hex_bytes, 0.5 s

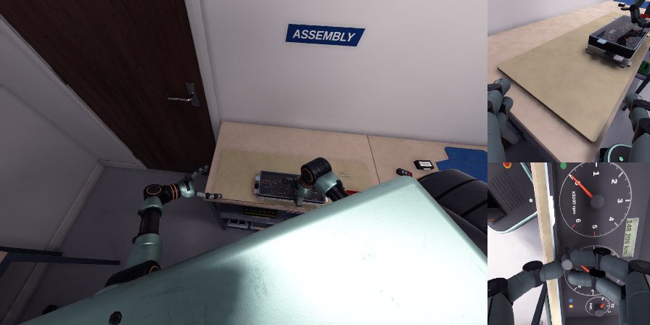R 223 761 279, -3 100 2, 12 -2 99, 4, tips 0 -13 129, 12 10 131, -12 6 130. L -142 750 334, 79 42 44, 49 0 -87, 126, tips 0 75 145, 12 -74 147, -12 -74 147. Base. Head -20 60. Camera 828, 0 87 50, 100 0 0

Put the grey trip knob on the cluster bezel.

7FF7FF81D800800800FCA8007F681180080D80A800800800800800800800800800000800800800800800800800800800800800800800800
